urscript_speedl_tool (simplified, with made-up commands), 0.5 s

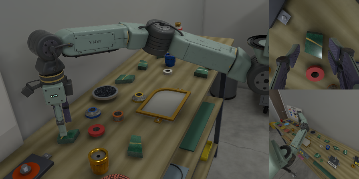R -238 466 647, 0 100 0, -20 0 98, 56. Base. Camera 526, -3 49 87, 100 6 0

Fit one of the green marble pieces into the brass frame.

speedl(in_tool([0.002, -0.001, 0.048, 0.00, 0.00, 0.00]), a=5)
rq_move(137)
set_base([0.000, 0.000, 0.000])
